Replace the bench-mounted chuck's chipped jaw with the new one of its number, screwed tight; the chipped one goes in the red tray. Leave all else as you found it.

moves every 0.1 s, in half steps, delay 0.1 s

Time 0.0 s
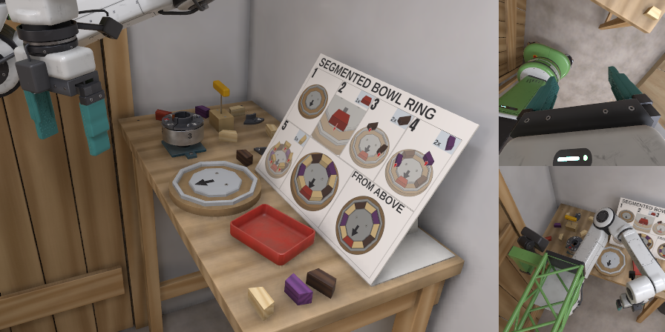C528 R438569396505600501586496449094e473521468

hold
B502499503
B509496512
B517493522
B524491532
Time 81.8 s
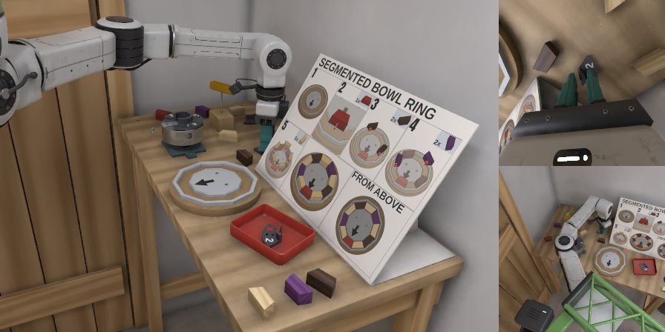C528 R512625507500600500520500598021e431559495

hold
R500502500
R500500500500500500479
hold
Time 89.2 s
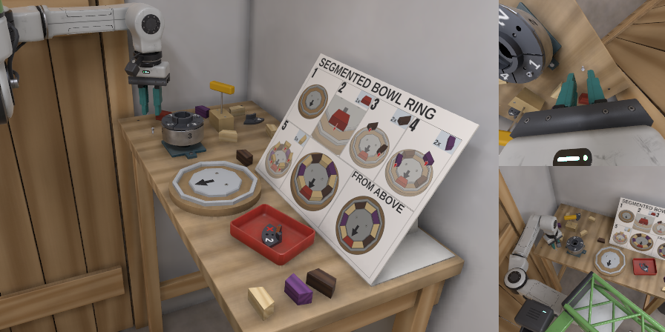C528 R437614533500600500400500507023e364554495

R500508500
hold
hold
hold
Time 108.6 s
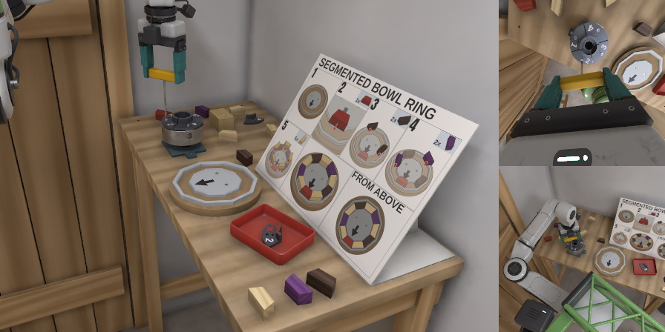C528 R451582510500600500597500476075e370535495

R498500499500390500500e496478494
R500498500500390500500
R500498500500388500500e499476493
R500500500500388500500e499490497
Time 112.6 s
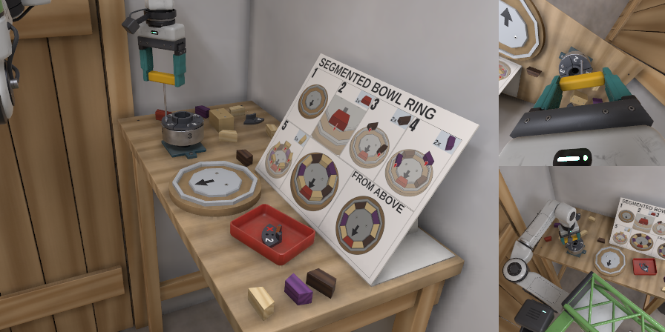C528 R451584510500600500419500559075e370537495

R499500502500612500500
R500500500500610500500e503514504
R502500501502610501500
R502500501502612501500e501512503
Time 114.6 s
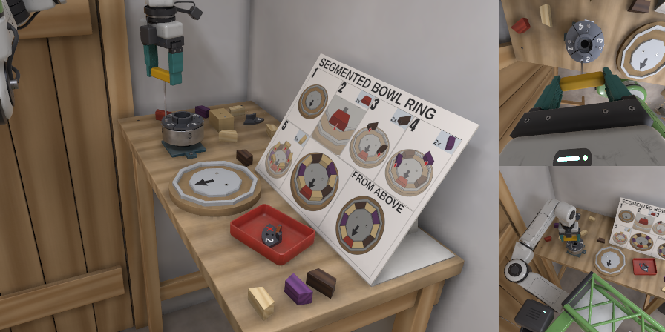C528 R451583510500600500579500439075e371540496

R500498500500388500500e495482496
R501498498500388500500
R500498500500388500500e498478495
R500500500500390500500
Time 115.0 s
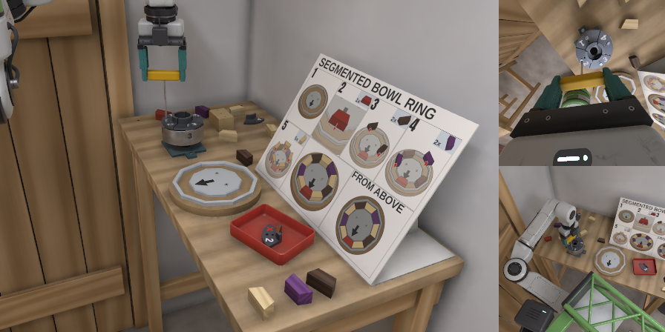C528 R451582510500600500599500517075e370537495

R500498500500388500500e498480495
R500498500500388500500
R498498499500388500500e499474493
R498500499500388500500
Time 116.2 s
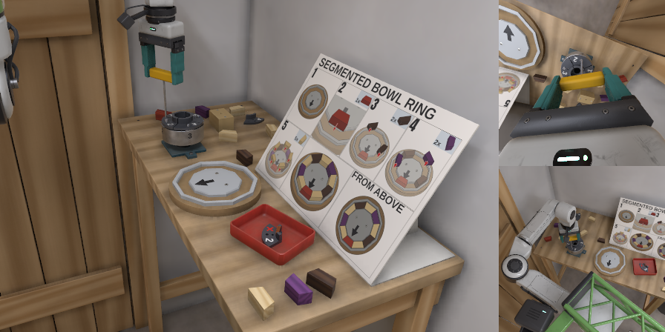C528 R450583510500600500408500538075e370524492

R501498498498388499500
R501498498500388500500e501494498
R500500500500388500500e498510504
R500500500500388500500e500512504
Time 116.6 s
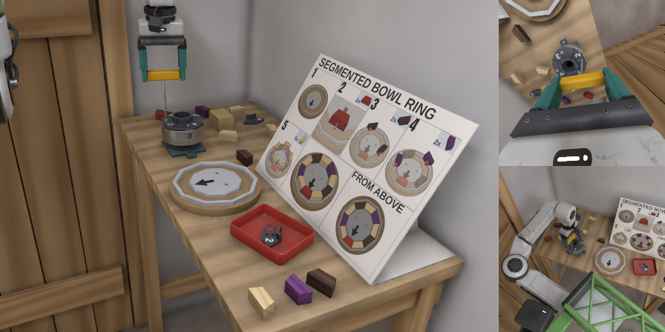C528 R451583510500600500409500458075e370524492

R500498500500388500500
R501498498500388500500e502504501
R501500498500396500500
R501504498500434500500
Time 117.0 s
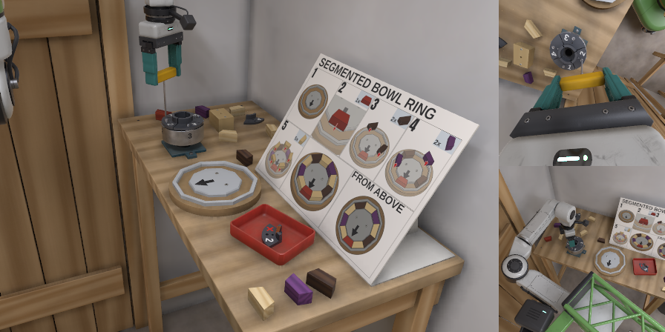C528 R451583510500600500468500405075e370524492

R500506500
R500506500
R500504500500500500500
hold
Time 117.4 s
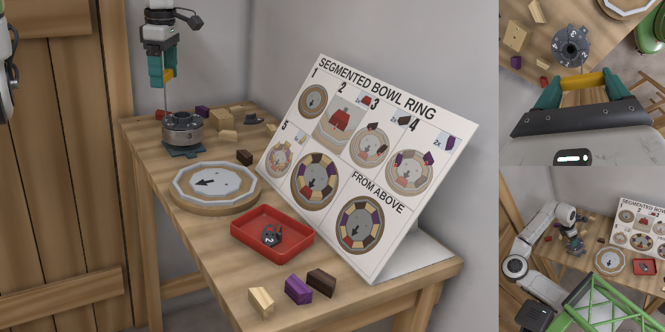C528 R451584510500600500478500402075e370524492

R500504500
hold
hold
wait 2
R498500499500546500500
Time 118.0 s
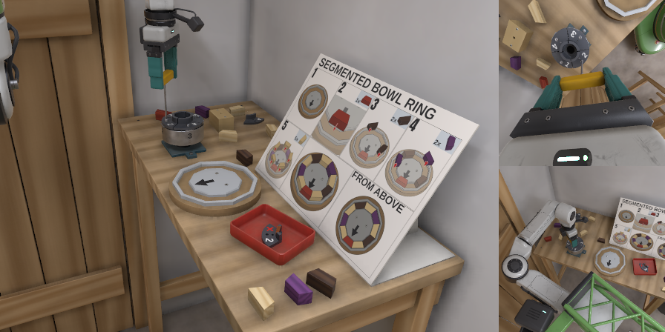C528 R451584510500600500478500402075e370525492

R498500499500592500500
R500500500500610500500e500526509
R500500500499610502500
R500500500502612501500
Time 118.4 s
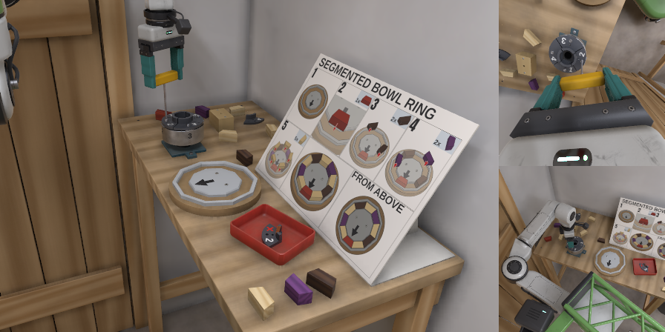C528 R451584510500600500425500434075e370530494

R498500499500612500500e502520505
R499500502500612500500
R500500500500612500500e502520505
R500500500500610500500
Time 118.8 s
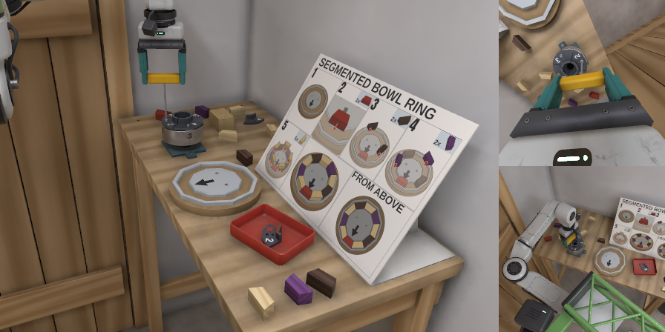C528 R451584510500600500401500511075e370535495

R500500500502610501500e503512504
R500500500500612500500
R500500500500612500500e503514504
R500500500500612500500
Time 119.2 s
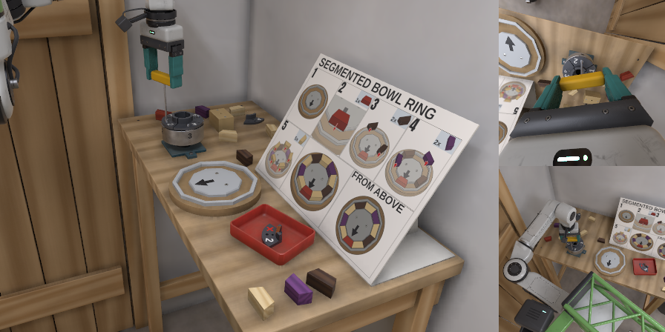C528 R451584510500600500441500580075e370538496

R500500500500612500500e501514503
R500500500500612500500
R500500500500612500500e501514503
R502500501500612500500e498494499
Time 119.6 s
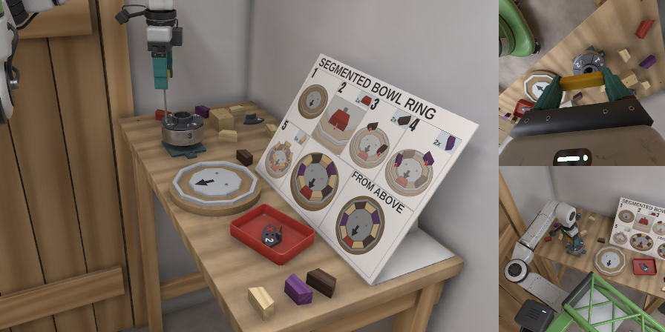C528 R451584510500600500509500600075e371541496

R500500500500612500500e495480496
R501500498502612501500
R501500498502612501500e504506502
R500500500500612500500
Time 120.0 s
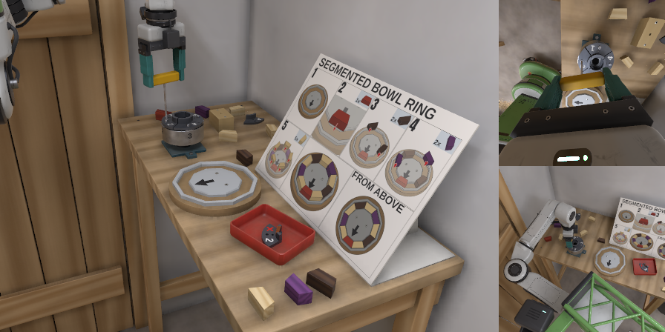C528 R451584510500600500585500552075e371540496

R500500500498612499500e499512502
R500500500500612500500e499486497
R501500498500612500500e497482496
R501500498500610500500
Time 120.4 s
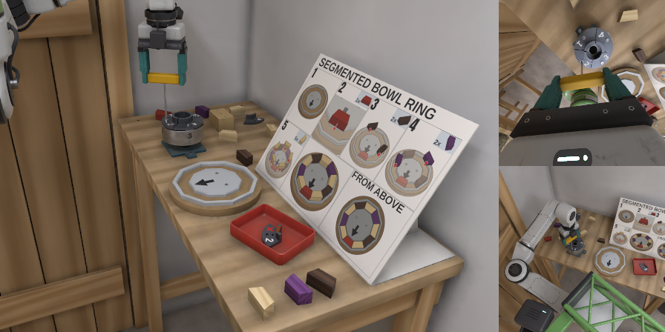C528 R451584510500600500596500473075e371540496

R501500498500604500500e499510502
R500492500500566500500
R498486499500518500500
R500486500500458500500
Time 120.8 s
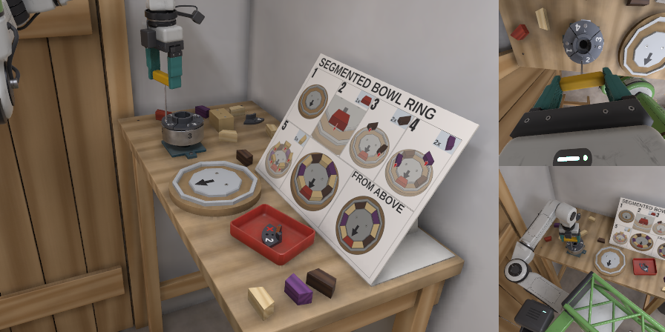C528 R451584510500600500565500424075e371541496

R500496500500412500500e497486496
R500500500500392500500
R500498500500390500500e495482496
R500498500500388500500
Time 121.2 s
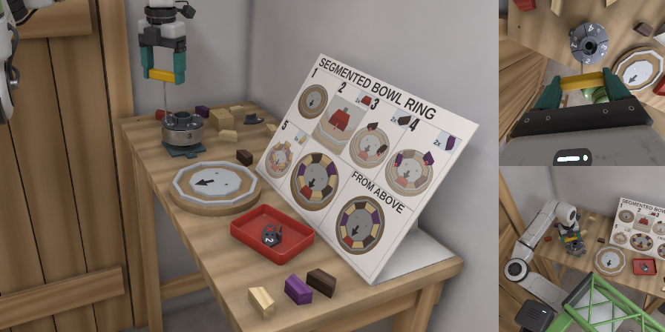C528 R451583510500600500597500476075e371537496

R500498500500388500500e498478495
R500500500500388500500
R500500500500388500500e496480494
R499498502500388500500
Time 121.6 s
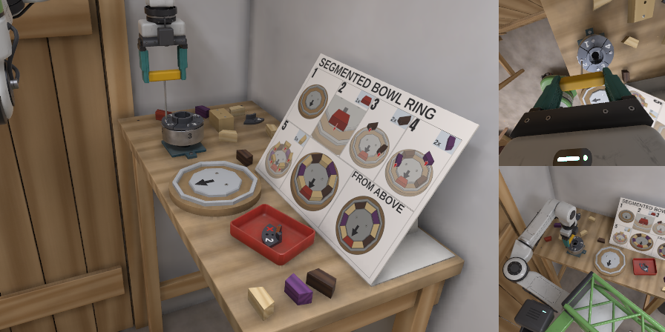C528 R451583510500600500583500555075e370533495

R498498499500390500500e498480495
R498500499500390500500
R500500500500388500500
R500500500500388500500
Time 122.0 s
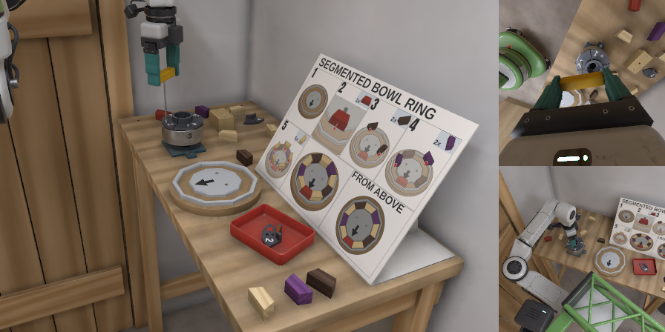C528 R451583510500600500517500599075e370530494

R500498500500388500500
R499498497500388500500e499478493
R498498499500388500500e498472490
R500498500500388500500
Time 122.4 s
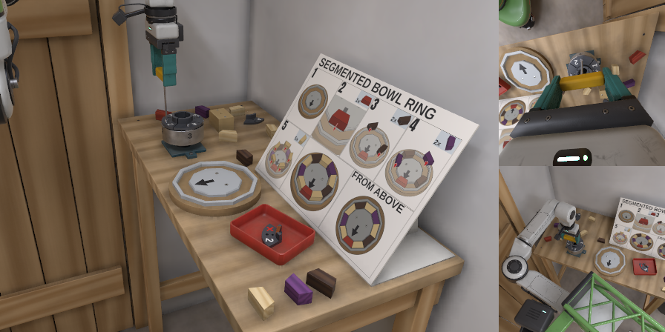C528 R450583510500600500439500579075e370525492

R501498498500388500500e501496498
R501500498500388500500
R501500498500388500500
R500498500500388500500e499492497
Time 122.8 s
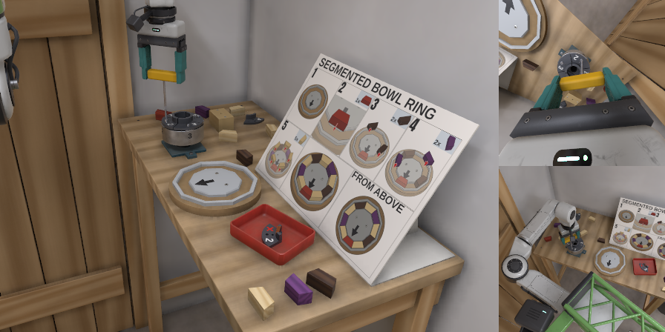C528 R450583510499600500400500508075e370524492

R501498498501388498500e498512504
R500500500501388498500
R500500500500390500500
R501498498500390500500e502500501
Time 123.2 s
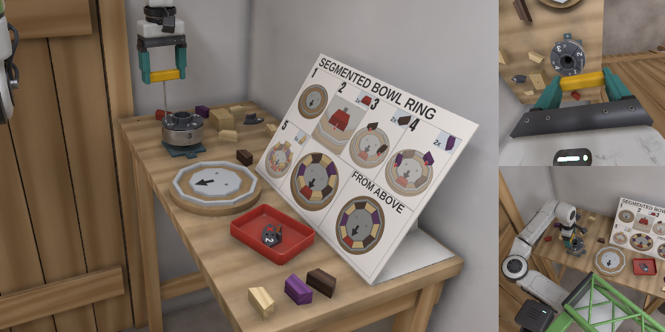C528 R450583510500600500427500432075e370524492

R501500498500396500500
R500504500500434500500
R500506500500474500500
hold
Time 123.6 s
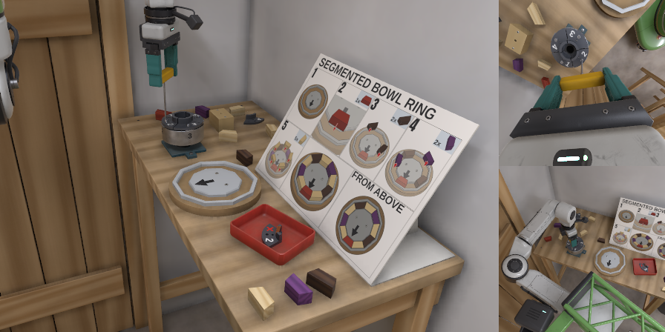C528 R451583510500600500478500403075e370524492

R500504500
R500504500
R500504500
hold
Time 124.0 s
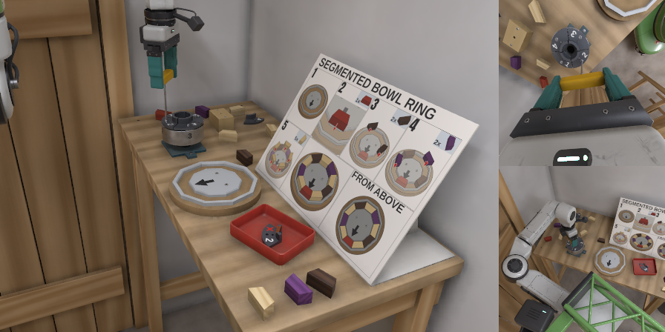C528 R451584510500600500478500402075e370525492

hold
R500500500500546500500
R500500500500592500500
R500500500500610500500e498526508
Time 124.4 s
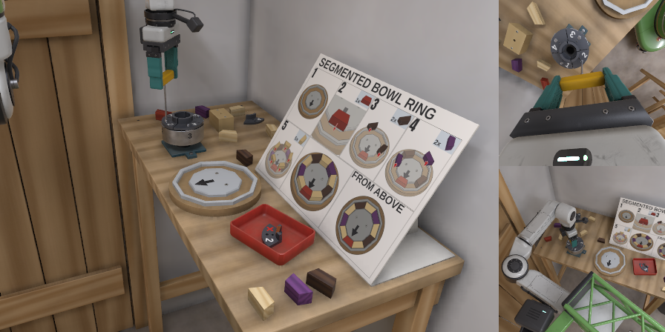C528 R451584510500600500466500406075e370526492

R500500500500610500500
R500500500500612500500e499522506
R500500500500612500500
R500500500500612500500e500518504
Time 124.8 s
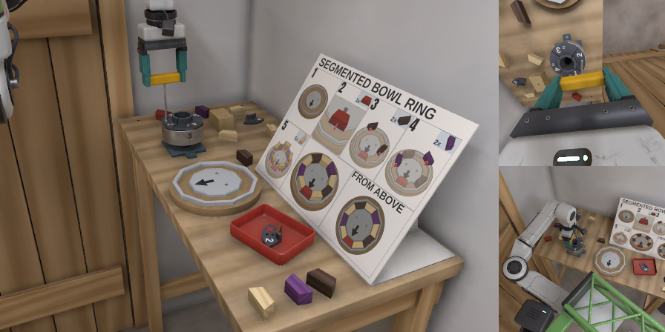C528 R451584510500600500405500470075e370533494

R500500500500612500500
R500500500500612500500e500518504
R500500500500612500500
R500500500500612500500e496516503
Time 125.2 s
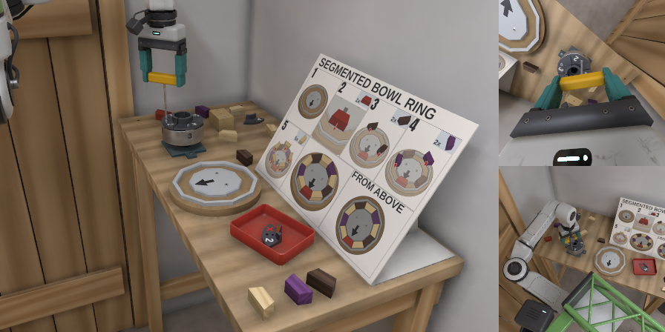C528 R451584510500600500413500550075e370537495

R500500500500612500500
R500500500500610500500e501514503
R500500500500612500500
R500500500500612500500e501514503
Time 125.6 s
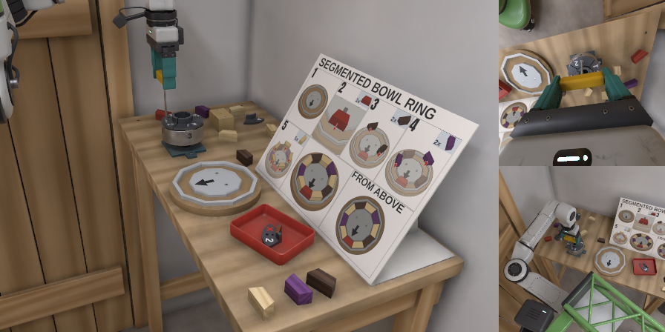C528 R451584510500600500478500597075e371540496

R500500500500612500500
R500500500500612500500e502502501
R500500500500612500500e495482496
R500500500500612500500e499486497
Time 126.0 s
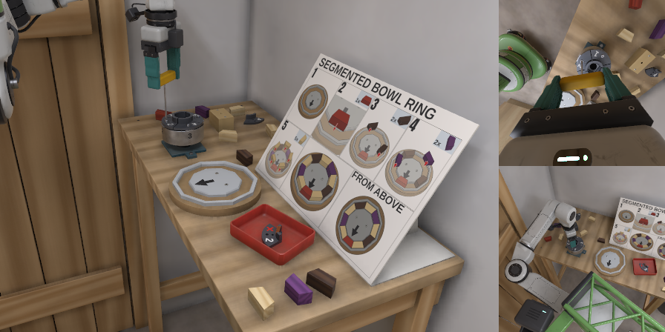C528 R451584510500600500557500582075e371540496

R500500500500612500500
R501500498500612500500e501512503
R501500498500612500500
R501500498500612500500e496494498
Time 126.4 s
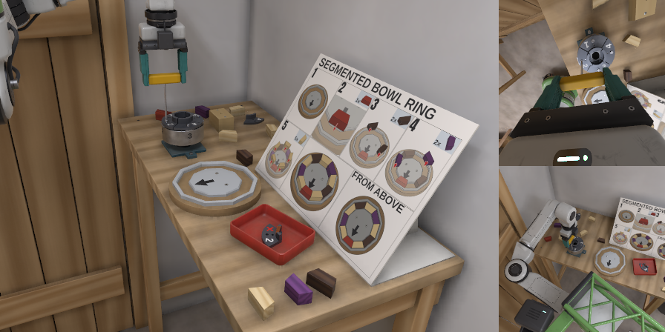C528 R451585510500600500599500514075e371542497

R500500500500612500500e495482496
R498500499500610500500e495494497
R500500500500604500500
R500494500500566500500e502502501
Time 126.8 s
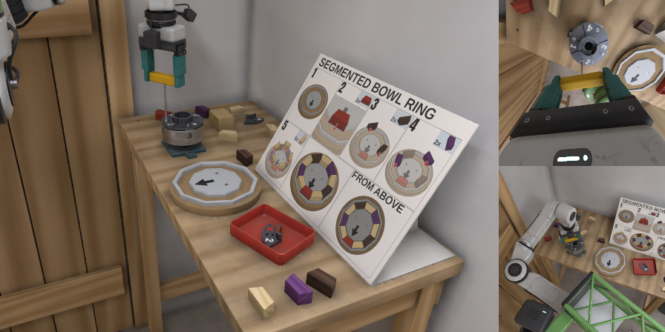C528 R451585510500600500578500437075e371541496

R500486500500518500500
R500486500500458500500
R500494500500412500500e499486497
R500500500500392500500
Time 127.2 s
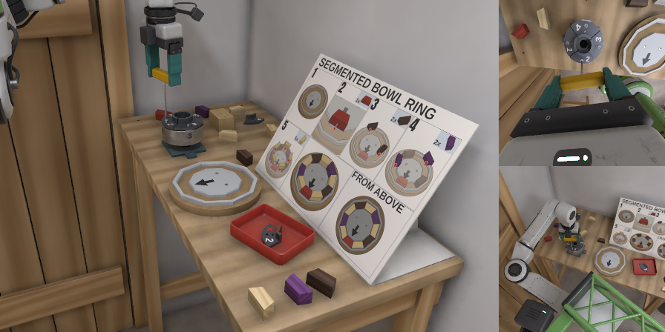C528 R451583510500600500579500439075e371539496

R500498500500390500500e495482496
R500500500500388500500
R500498500500388500500e498478495
R500500500500388500500
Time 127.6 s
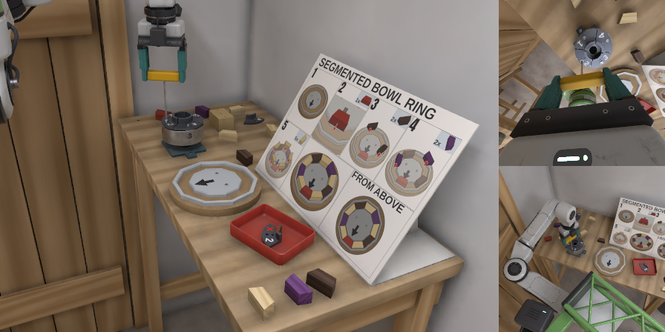C528 R451583510500600500599500517075e370535495

R498498499500388500500e498480495
R498498499500388500500e499474493
R498498499500388500500
R500500500500390500500
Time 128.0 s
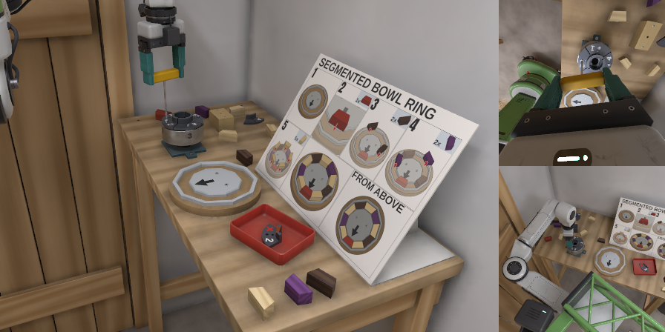C528 R451583510500600500563500578075e370532494

R500500500500390500500
R501498498498388499500
R501498498498388499500
R500498500500388500500e502474492
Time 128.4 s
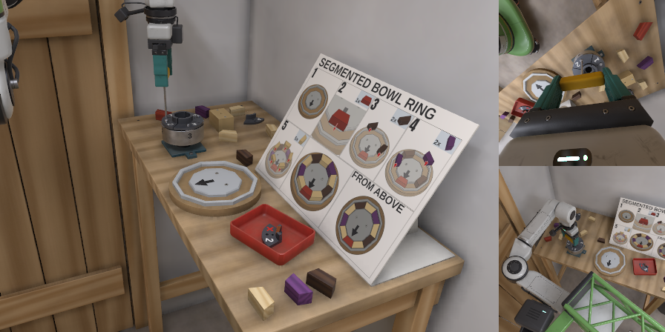C528 R451583510500600500475500597075e370529493

R500500500500388500500
R498498499500388500500
R498500499500388500500e500498500
R501498498500388500500
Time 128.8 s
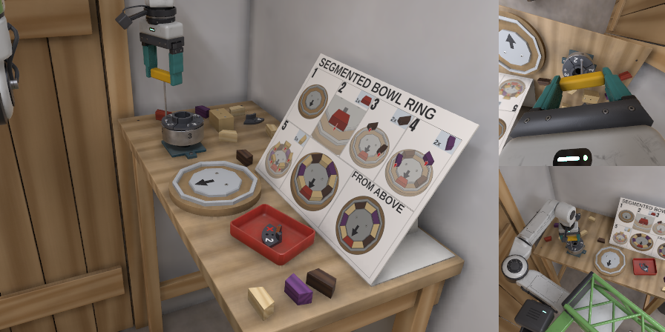C528 R450583510500600500412500547075e370525492

R503500499500388500500
R501500498500388500500
R501498498500388500500e499508502
R500498500500388500500
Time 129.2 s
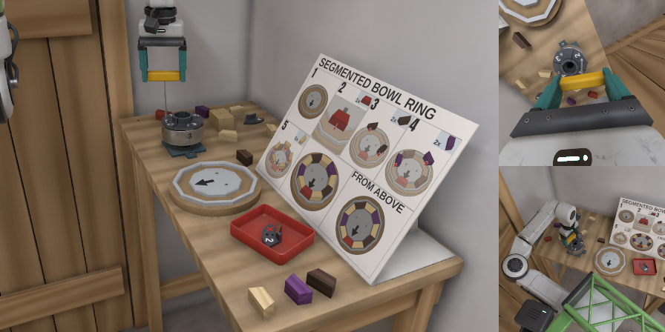C528 R451583510500600500406500467075e370524492

R500500500500388500500
R500498500500390500500e499504502
R500500500500396500500
R500504500500434500500
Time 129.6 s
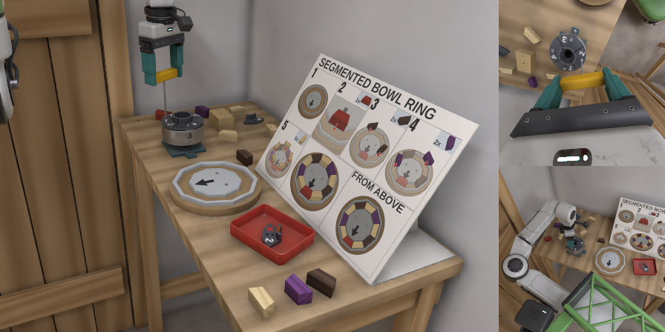C528 R451583510500600500459500409075e370524492

R501506498501476498500
hold
R500504500500500500500
R500502500
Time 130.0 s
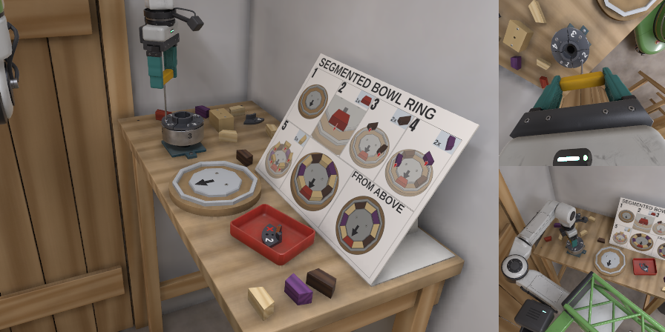C528 R451584510501600500478500402075e370524492

R500504500
hold
hold
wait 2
R500500500500544500500
